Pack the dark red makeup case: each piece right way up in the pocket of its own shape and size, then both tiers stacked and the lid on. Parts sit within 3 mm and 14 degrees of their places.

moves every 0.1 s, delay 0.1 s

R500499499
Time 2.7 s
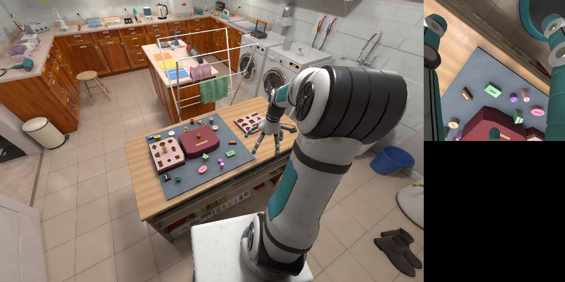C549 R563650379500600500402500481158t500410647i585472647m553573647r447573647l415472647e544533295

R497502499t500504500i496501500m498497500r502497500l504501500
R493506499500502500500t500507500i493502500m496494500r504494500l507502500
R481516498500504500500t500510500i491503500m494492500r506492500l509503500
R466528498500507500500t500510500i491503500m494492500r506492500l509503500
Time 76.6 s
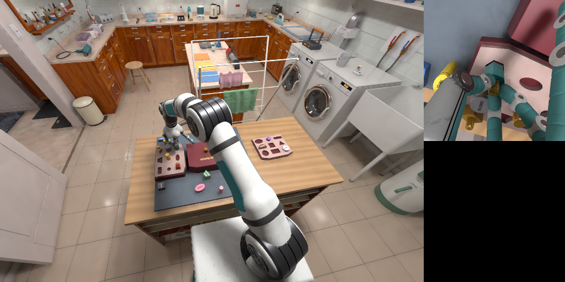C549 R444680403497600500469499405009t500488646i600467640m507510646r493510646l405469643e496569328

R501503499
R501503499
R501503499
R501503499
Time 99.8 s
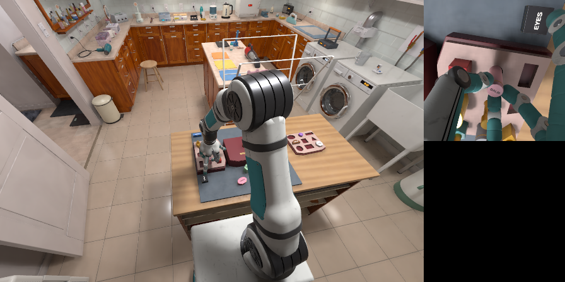C549 R496683376502600501418501557014t500485646i590471644m510513646r492512646l404468642e519544312

R501503499
R502502499
hold
R501499499
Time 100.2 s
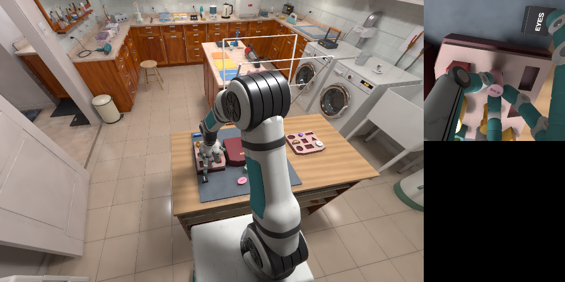C549 R496684376502600501418501557014t500485646i590471644m510513646r492512646l403468642e519544313

hold
Rt500511494m494491495r506492495l498500499
Rt500504498m498497498r502497498l499500500
Rt500499500m500501500r500501500
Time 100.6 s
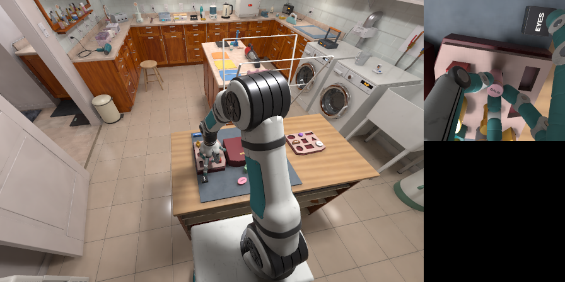C549 R496684376502600501418501557015t500484646i590471644m510513646r491512647l403468642e519544313

hold
Rt500499500m501500500r500501500l501500500
Rm501500500r500501500l501500501
Rt500497499i502500499m502502499r498503499
Rt500494499i509497496m504506499r496506499l495498497
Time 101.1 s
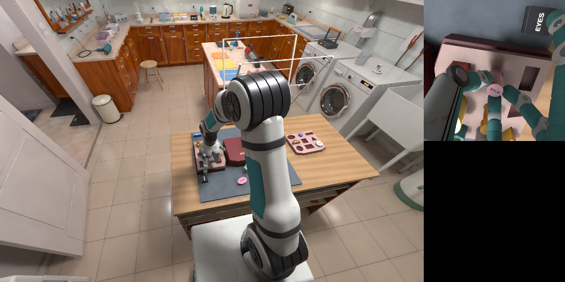C549 R496684376502600501418501557020t500482646i590471644m511515646r490514647l403468642e519544313

Rt500494500i515495491m503505500r496505500l491497493
Rt500497501i515495490m502503501l489497492
R501498499t500499501i512496491l493498495
R501494500i509497493
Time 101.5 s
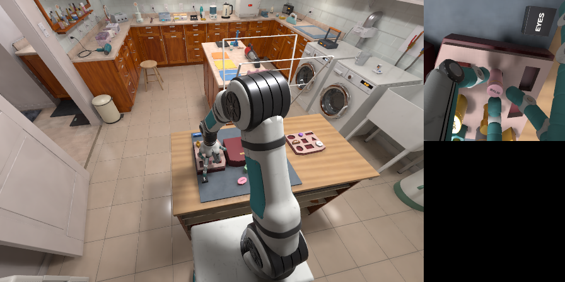C549 R496684376502600501418501557031t500477646i604466636m514519646r487519646l397466637e519544313

R501488501t500501500i507498494m499499500r500499500l492498493
R499479507500503501500t500503499i503499497m499499499r501498499
R495473516500507501500t500507496i498501501m496495497r504495497l497499497
R489479531500512500500t500501500i501500499m499499500r500499500l498499498
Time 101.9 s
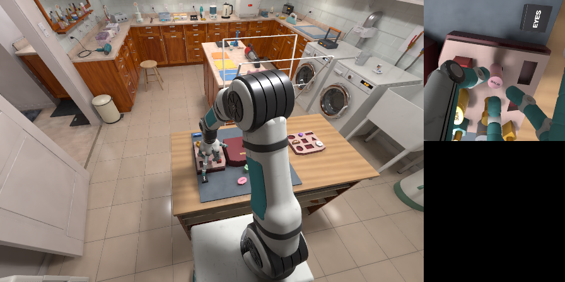C549 R495678379501600501420500559028t500478646i612464630m513518646r487518646l389464631e520542311

R484489544500516500500t500504499i499500501m497497499r502497499l501500501
R482497553500519501500t500508497i497501503m496494497r504494497l505502504
R481499555500520501500t500497501i501499499m501501501r499502501l499500499
R481499555500520501500
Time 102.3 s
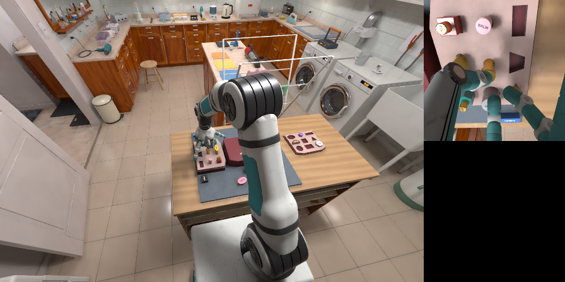C549 R488674398501600501437500577015t500486643i610464632m510513644r490513644l391465633e516553323

R481499554500520501500t500493503
R482501552500519501500
R483504549501518501500i501500499
R485510544501516500500
